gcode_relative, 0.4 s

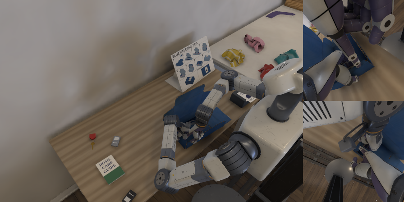R 285 73 129, -62 12 -78, 77 -8 -63, 0, tips 33 78 95, 29 146 93, 6 40 64, -10 37 59, -22 37 55. L 418 53 28, 2 10 -100, 17 98 10, 5, tips 11 -20 125, 20 -39 113, 5 -41 111, -10 -39 107, -21 -41 98. Base. Camera -38 720 1169, 52 -47 -72, -66 -75 1

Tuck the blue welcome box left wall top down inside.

T1 G91 G1 X-1.1 Y0.6 Z1.9 A0.0 B0.0 C0.0 S0.6
T1 M100 (index) -6.3 -1.9 1.7
T2 G91 G1 X4.3 Y3.9 Z4.4 A0.2 B-0.1 C0.5 S7.8
T2 M100 (thumb) 0.0 6.1 0.5
T2 M100 (index) 0.0 -3.1 1.6
T2 M100 (middle) 0.1 -4.0 1.7
T2 M100 (ring) 0.0 -3.8 1.8
T2 M100 (little) -1.2 -1.9 0.6
